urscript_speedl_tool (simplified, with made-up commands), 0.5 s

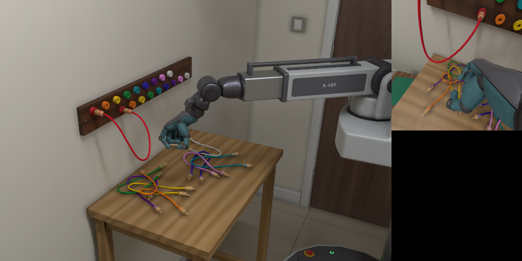R -64 609 1175, -4 90 -44, -84 21 51, 13, tips 17 26 104, 17 70 105, 6 36 87, -9 32 78, -19 32 70. Base. Camera 784, 0 42 91, 100 -1 0

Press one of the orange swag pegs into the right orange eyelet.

speedl(in_tool([-0.012, -0.042, 0.102, 0.31, -0.24, -1.03]), a=5)
rq_move(220)
set_thumb([0.000, 0.000, 0.000])
set_index([0.000, 0.000, 0.000])
set_middle([0.000, 0.000, 0.000])
set_ring([0.000, 0.000, 0.000])
set_little([0.000, 0.000, 0.000])
set_base([0.000, 0.000, 0.000])
